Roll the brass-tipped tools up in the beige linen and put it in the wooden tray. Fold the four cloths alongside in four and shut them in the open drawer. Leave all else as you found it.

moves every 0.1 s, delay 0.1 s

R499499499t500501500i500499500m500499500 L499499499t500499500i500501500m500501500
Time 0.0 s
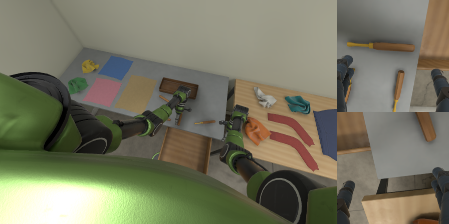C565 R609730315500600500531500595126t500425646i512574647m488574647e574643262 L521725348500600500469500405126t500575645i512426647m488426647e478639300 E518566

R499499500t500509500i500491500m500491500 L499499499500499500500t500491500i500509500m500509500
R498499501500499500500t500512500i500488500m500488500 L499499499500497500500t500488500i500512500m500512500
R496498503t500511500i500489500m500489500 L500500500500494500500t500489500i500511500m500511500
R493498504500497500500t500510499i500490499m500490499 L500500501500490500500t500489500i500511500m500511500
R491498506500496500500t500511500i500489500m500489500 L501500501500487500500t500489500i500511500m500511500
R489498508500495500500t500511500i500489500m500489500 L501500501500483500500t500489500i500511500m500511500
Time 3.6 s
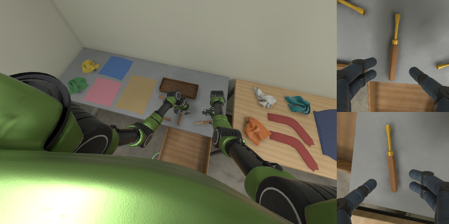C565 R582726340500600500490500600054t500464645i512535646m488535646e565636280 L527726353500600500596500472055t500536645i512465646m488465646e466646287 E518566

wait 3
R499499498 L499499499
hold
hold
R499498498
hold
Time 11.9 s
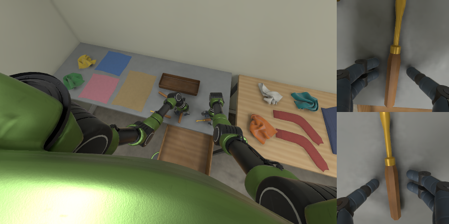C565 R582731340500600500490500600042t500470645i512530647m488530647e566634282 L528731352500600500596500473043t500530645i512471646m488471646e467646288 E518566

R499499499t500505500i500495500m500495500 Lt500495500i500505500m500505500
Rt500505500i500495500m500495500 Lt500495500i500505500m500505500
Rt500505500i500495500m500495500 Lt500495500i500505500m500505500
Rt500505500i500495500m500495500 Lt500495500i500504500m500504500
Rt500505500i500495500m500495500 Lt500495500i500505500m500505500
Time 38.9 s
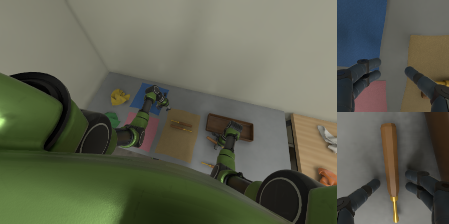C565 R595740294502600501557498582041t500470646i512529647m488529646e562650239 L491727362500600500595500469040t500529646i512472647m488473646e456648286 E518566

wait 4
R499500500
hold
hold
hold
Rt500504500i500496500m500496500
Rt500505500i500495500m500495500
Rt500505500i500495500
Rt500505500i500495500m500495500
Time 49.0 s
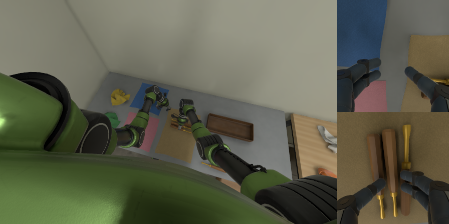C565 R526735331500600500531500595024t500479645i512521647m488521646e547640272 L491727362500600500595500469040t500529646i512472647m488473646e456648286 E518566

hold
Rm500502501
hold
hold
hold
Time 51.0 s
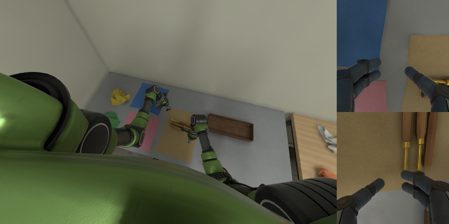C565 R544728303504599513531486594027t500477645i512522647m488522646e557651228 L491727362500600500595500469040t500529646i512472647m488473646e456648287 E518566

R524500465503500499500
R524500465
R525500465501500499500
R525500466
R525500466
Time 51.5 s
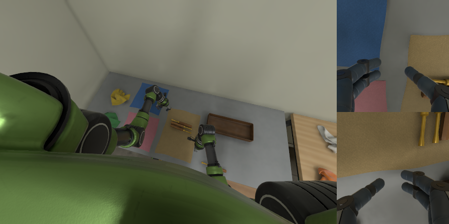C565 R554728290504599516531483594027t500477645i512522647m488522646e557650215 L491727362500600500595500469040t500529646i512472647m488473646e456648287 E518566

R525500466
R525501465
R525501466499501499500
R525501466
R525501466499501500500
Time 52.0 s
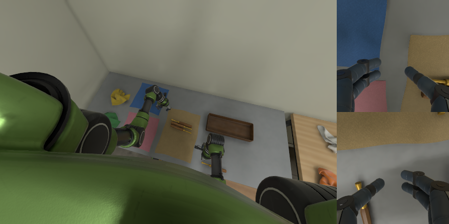C565 R564728276504599516531484594027t500477645i512522647m488522646e552647203 L491727362500600500595500469040t500529646i512472647m488473646e456648287 E518566

R525502466
R525502467499500500500
R526502467
R523502470
R516502478499501499500
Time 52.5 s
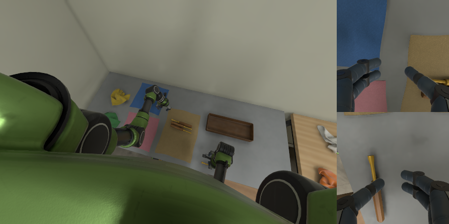C565 R575729263504599515531485594027t500477645i512522647m488522646e541644199 L491727363500600500595500469040t500529646i512472647m488473646e456648287 E518566

hold
hold
hold
hold
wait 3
R500499498
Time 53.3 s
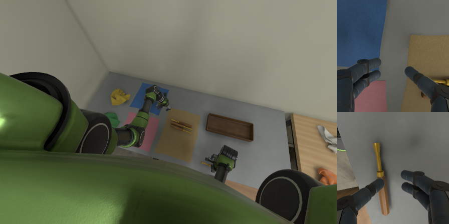C565 R578729259505599514532485594027t500477645i512522647m488522646e536643200 L491727363500600500595500469040t500529646i512472647m488473646e456648287 E518566

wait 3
R500500499t500495500i500505500m500505500 L501499498500502500500t500504500i500496500m500496500
Rt500492500i500508500m500508500 L503499496500504500500t500512500i500488500m500487500
R501500498499499499500 L506499493500507500500t500520500i500480500m500480500
R502500498 L509500490500511500500t500524500i500476500m500476500
R502500497498500499500 L511500488500514500500m500482500
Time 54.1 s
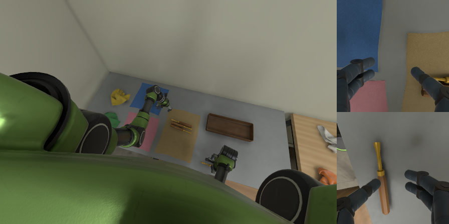C565 R579729258505599513531486594041t500470645i512529647m488529647e536643200 L492727361500600500593500464069t500544646i512458647m488458647e457648287 E518566

R503500496498500499500 L513499486500517500500
R503501496497500498500 L515499485500519500500
R503501496 L515499485500519500500i500498500
R503501497498499498500 L516500484500519499500
R503501497498499498500 L515500484500519499500
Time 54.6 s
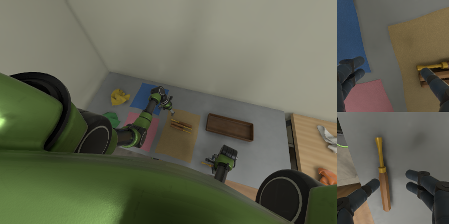C565 R580730257507599510531488594043t500469645i512530647m488530647e536643200 L498727356499600500581501442096t500557646i512444647m488444647e458648287 E518566

R503501497498500498500 L515500484500519500500
R503501496498500498500 L515499485500519500500
R503502496497500499500 L515499485500519500500
R503502496497499499500 L515499485499519500500
R503502497498499498500 L515500486499519500500
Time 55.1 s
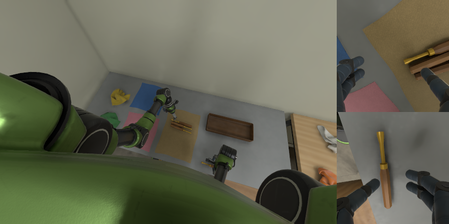C565 R581731256509599506530491595043t500469645i512530647m488530647e537644201 L505727349500600500560500420096t500557646i512444647m488444647e461647287 E518566

R502502496498500498500 L515500486500519500500
R502502496498500498500 L515500486500519500500
R502503496497500499500 L515499485500519500500
R503503496497499498500 L515499485500519499500
R503503496 L515500485500519499500
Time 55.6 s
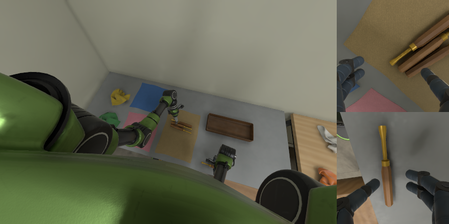C565 R582732255511599503529493595043t500469645i512530647m488530647e538644201 L511727344500600500538500408096t500557646i512444647m488444647e464647288 E518566

R503503496498500499500 L515500486500519500500
R502503495 L515500486500519500500
R503505495498500500500 L515501486500519500500
R503506496498500500500 L514502486499519500500
R503507496498500500500 L515503486500519500500
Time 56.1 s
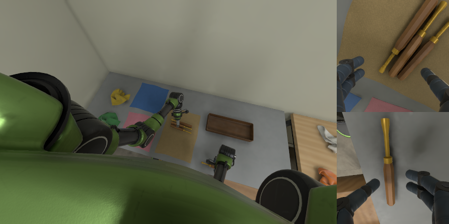C565 R584734253512599500529496596043t500469645i512530647m488530647e538645203 L518728338500600500508500400096t500557646i512444647m488444647e468646288 E518566

R502508496498500500500 L515503486500519500500
R503509496 L515504486500519500500
R503510496498500501500 L514504487500519500500
R502510496 L513504488500518500500
R502509496 L512504489500516500500
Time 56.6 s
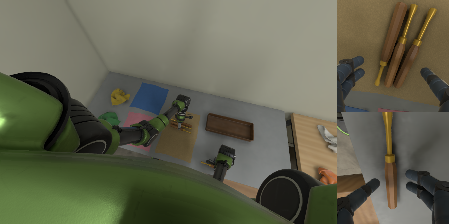C565 R585738251511599497529499596043t500469645i512530647m488530647e539646205 L524730332500600500481500402096t500557646i512444647m488444647e473645289 E518566

R501506497499500500500 L509503491500512500500
R501504498 L506501494500508500500
L503500497
L501500498500502500500
R499500499
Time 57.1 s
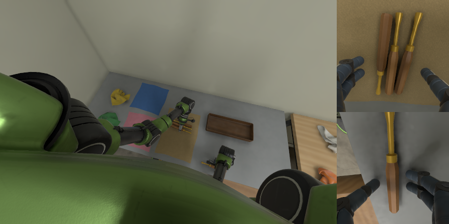C565 R586740251511599496529500596043t500469645i512530647m488530647e539646207 L527731330500600500470500405096t500557646i512444647m488444647e475644289 E518566

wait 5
L498500499
hold
hold
hold
Rt500504500i500496500m500496500
Ri500495500m500495500 L500501499
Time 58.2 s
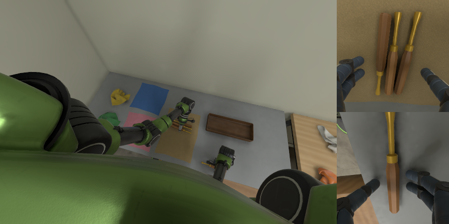C565 R586740251511599496529500596043t500469645i512530647m488530647e539646206 L527731330500600500469500405096t500557646i512444647m488444647e476644289 E518566

Rt500504500i500495500m500495500 L500504500
Rt500504500i500495500m500495500 L500506500
Rt500504500i500495500m500495500 L499508500
Rt500504500i500495500m500495500 L499510500
Rt500504500i500495500m500495500 L499511499
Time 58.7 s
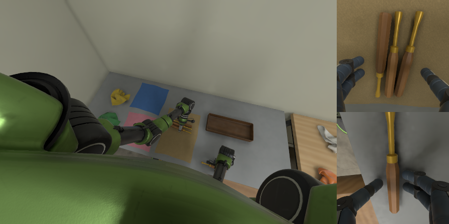C565 R586740251511599496529500596030t500475645i512523647m488523646e539646206 L527733330500600500469500405096t500557646i512444647m488444647e476644290 E518566

Rt500504500i500495500m500495500 L500511500
Rt500504500i500495500m500495500 L500510500
Rt500504500i500495500m500495500 L500508500
Rt500504500i500495500m500495500 L499506499
Rt500499500i500499500m500499500 L499504499
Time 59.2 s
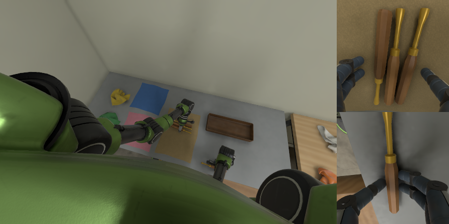C565 R586740251511599496529500596018t500481645i512516647m488516647e539646206 L527738330500600500469500405096t500557646i512444647m488444647e479642292 E518566

Rt500505498i500495498m500496498
Rt500512495i500491496m500492496 L500501500
Rt500517493i500488495m500489495
Rt500515494
Rm500489496
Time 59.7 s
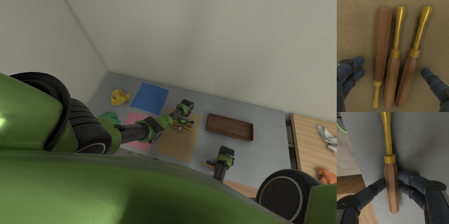C565 R586740251511599496529500596015t500482644i512515646m488515646e539646206 L527739330500600500469500405096t500557646i512444647m488444647e479642293 E518566

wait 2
Lt500493500i500508500m500508500
Lt500489500i500511500m500512500
Lt500489500i500511500m500512500
Lt500489500i500511500m500512500
Lt500499500i500501500m500501500
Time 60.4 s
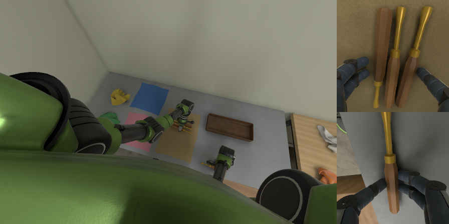C565 R586740251511599496529500596015t500482644i512515646m488514646e539646206 L527739330500600500469500405077t500548646i512453647m488454647e479642293 E518566

Lt500496500i500504500m500504500
Lt500494499i500505499m500505499
Lt500497500i500503500m500503500
hold
Lt500496500i500503500m500503500
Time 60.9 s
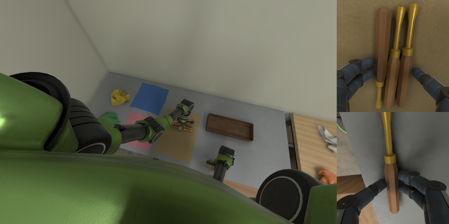C565 R586740251511599496529500596015t500482644i512515646m488514646e539646206 L527739330500600500469500405062t500540645i512461646m488461646e479642293 E518566

Lt500493499i500505500m500505500
hold
Lt500499500i500501500m500501500
Lt500501500
hold
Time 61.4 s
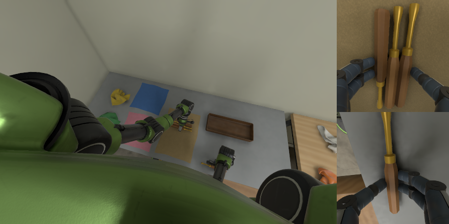C565 R586740251511599496529500596015t500482644i512515646m488514646e539646206 L527739330500600500469500405059t500538645i512462647m488462647e479642293 E518566

Li500502500
Lt500499500
hold
Lt500498500
hold
Lm500502500
Lt500498500
hold
Li500502499
Lt500497500
hold
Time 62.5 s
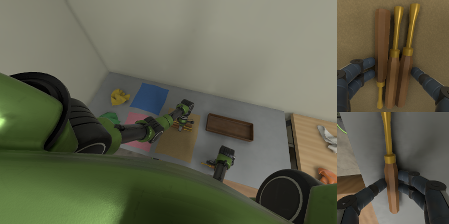C565 R586740251511599496529500596015t500482644i512515646m488514646e539646206 L527739330500600500469500405059t500539646i512463646m488463647e479642293 E518566

Li500502500
hold
Lt500502500i500498500m500497500
Lt500506500i500494500m500494500
Lt500507500i500493500m500493500
Li500495500m500495500
Lt500502500m500498500
hold
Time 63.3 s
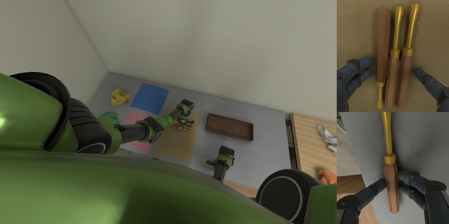C565 R586740251511599496529500596015t500482644i512515646m488514646e539646206 L527739330500600500469500405072t500545646i512456646m488456647e479642293 E518566

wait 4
R499496500 L499496499
R498492502501500500500 L499492499500500499500
R496484505502500499500 L499484499501500499500
R493478509503500499500i500488495 L498478500502500499500
R488477516504500498500 L496477501502500499500
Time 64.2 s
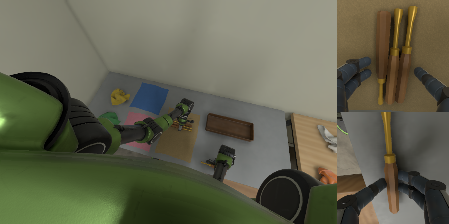C565 R585737252512599498529499596015t500482644i512515646m488514646e539646205 L527736330501600501469501405072t500545646i512456646m488456647e477643291 E518566

R483481523506500498500 L494479503503499499500
R478487529506500498500 L490485506503498499500
R476491532505501499500 L488490510
R474494533505501499500 L485494513502498500500
R473496533 L484496515502498500500
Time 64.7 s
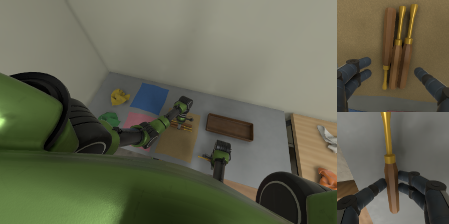C565 R578730263515599504529491595015t500482644i512515646m488514646e544645201 L524729333502600504471505404072t500545646i512456646m488456647e472645287 E518566

R472497533504500499500 L483497516502497500500
R472497533504500499500 L482497516
R471498532504500500500 L481497517502498499500
R472498532504501500500 L481497517502498499500
R472499532504501500500 L482498518502498499500
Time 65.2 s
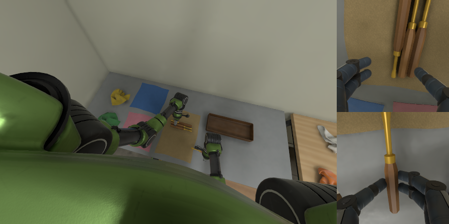C565 R566729277517598510530486594015t500482644i512515646m488514646e553647205 L517728340502600507474507404072t500545646i512456646m488456647e470646288 E518566

R472499533504500499500 L483498518502498500500
R472499532504500499500 L483498518502498500500
R472499533 L484498517501498500500
R473499533501500501500 L485498516
R473499534499500502500 L486498516499499501500
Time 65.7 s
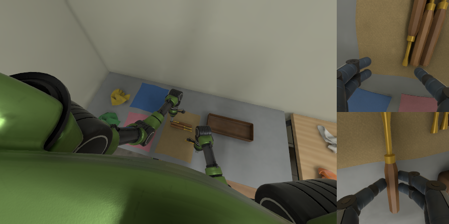C565 R554729292518597514530481593015t500482644i512515646m488514646e558650218 L509727349503600509477509403072t500545646i512456646m488456647e468646290 E518566

R474499534497500502500 L486498517498500501500
R473500534496500502500 L487498517497500501500
R474500534495500502500 L487498517
R473500534495500502500 L487498517497500501500
R474500534495500502500 L487498517497500501500
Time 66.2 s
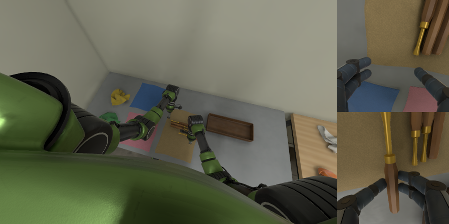C565 R544729305516598509530486594015t500482644i512515646m488514646e556651232 L505726355502600506477506403072t500545646i512456646m488456647e468644296 E518566

R474501534496500502500 L488498518497500501500
R474501534496500502500 L488498517
R474502533496500502500 L489498517498500500500
R476501531496500501500 L489498516498500501500
R479501527496500501500 L491499514498500501500
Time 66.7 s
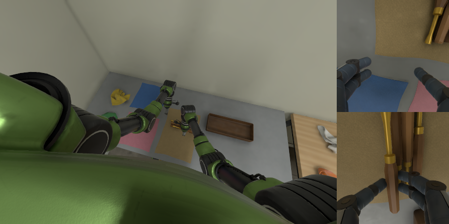C565 R533730320514599503531493595015t500482644i512515646m488514646e551648253 L500726362501600502477502403072t500545646i512456646m488456647e470640304 E518566

R484501520 L493499511498500501500
R489500513 L496499507
R495500506 L498498503
R498499502500500501500
hold
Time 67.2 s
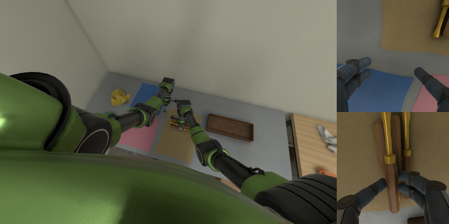C565 R528731326513599499531496595015t500482644i512515646m488514646e547643265 L497726366500600499477499403072t500545646i512456646m488456647e471636310 E518566

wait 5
L501499499
hold
hold
hold
hold
